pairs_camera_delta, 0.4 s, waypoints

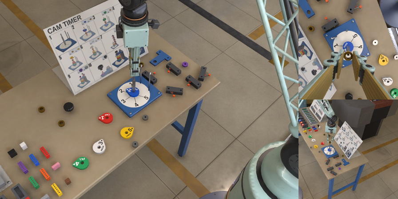R -59 -122 1181, -5 59 80, 14 80 -58, 24. Camera 1860, 5 -59 -80

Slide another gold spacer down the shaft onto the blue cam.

position x=-3 y=+38 z=+50 rotation rx=+0.1 ry=-0.1 rz=+0.1 grip=-10
